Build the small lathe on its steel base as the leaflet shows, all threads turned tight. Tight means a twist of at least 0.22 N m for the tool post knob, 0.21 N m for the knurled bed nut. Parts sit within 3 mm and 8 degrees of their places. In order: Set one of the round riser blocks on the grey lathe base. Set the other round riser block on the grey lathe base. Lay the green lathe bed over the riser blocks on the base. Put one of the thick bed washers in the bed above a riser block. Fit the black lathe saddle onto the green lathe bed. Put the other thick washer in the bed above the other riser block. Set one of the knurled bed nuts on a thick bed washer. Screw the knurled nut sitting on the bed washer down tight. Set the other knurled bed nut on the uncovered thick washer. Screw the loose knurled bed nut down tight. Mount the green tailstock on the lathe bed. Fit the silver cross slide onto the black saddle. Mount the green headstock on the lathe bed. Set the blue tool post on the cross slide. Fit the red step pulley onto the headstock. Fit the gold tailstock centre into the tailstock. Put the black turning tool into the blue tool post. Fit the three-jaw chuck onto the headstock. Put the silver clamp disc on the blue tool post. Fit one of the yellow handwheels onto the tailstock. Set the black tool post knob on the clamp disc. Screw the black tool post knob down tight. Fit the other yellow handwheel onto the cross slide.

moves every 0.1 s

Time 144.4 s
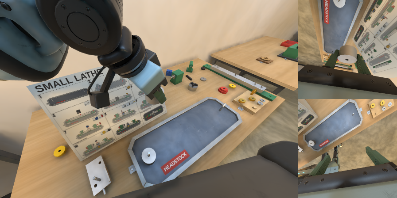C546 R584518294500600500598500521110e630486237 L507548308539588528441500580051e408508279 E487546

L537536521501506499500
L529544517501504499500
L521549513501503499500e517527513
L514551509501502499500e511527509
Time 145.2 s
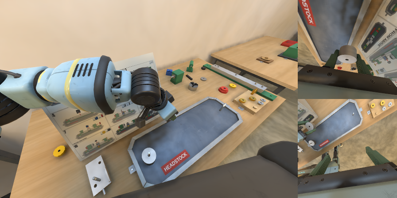C546 R584517294500600500598500521110e630487237 L521582315542587527447500585051e422528288 E487546

hold
hold
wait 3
B500499500
B500497501
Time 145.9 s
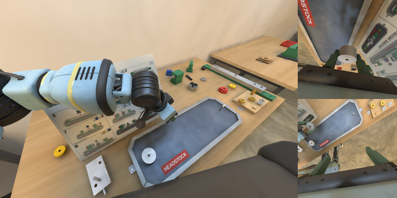C546 R584518294500600500598500521110e630487237 L521584315542587527447500585051e422529288 E487546

B500494503
B500491504
B501488505
B501485506
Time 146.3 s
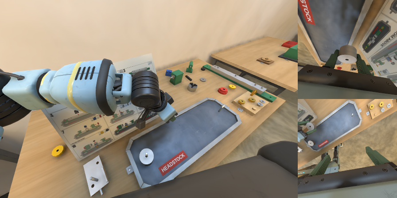C546 R584518294500600500598500521110e630487237 L521584315542587527447500585051e422529289 E487546

L500500501 B501481507
B501479508
B501476510
B501474511
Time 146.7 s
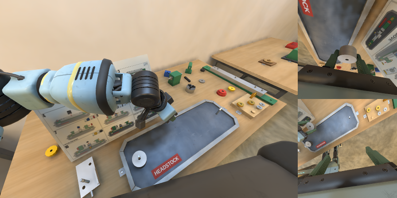C546 R584518295500600500598500521110e630487237 L520584315542587527447500585051e422529288 E487546

B502471512
B502470512
B502468513
B502466514
